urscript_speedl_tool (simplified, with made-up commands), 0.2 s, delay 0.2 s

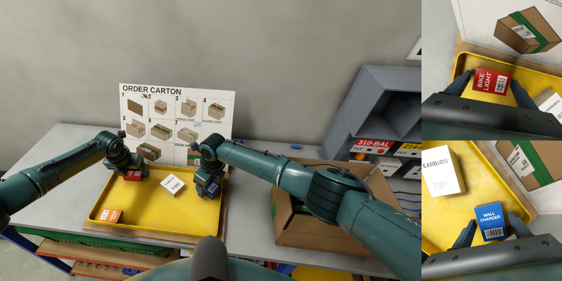R -9 613 408, -8 99 6, 59 0 81, 70. L -281 616 465, 3 97 24, 100 -1 -8, 87. Base. Head 0 44. Camera 656, 0 70 72, 100 0 0

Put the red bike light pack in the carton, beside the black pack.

right: speedl(in_tool([0.000, 0.000, 0.000, 0.01, 0.00, 0.00]), a=5)
right: rq_move(187)
left: speedl(in_tool([0.000, 0.000, 0.000, 0.00, 0.00, 0.00]), a=5)
left: rq_move(146)
set_base([0.000, 0.000, 0.00])
set_head([0.00, 0.00])
